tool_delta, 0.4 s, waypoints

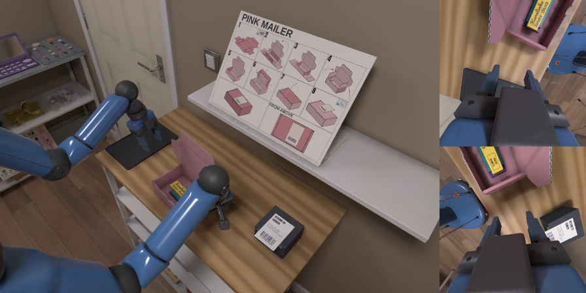R -20 800 547, -2 96 27, 88 -11 46, 56. L -257 799 848, 24 97 -8, -58 7 -81, 56. Base. Camera 1808, 0 70 72, 100 0 0

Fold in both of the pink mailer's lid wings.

R524579508519502479500 L519444504487501511500 B500500500
